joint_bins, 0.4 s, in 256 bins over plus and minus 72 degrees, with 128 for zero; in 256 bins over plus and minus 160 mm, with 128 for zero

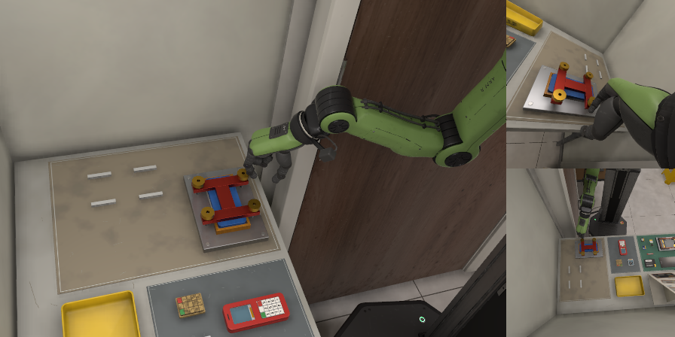R joints 2 10 113 -79 17, 486 -226 881, 0 0 -100, 97 -24 0, 19, tips 15 21 124, 15 67 125, 6 43 74, -10 40 66. Torso joints 773. Base. Camera 670 477 1706, -15 -65 -74, -99 10 11

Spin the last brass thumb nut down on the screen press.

132 125 124 129 123 56 128 128 128 129 130 128 128 128 128 128 128 128 128 128 128 128
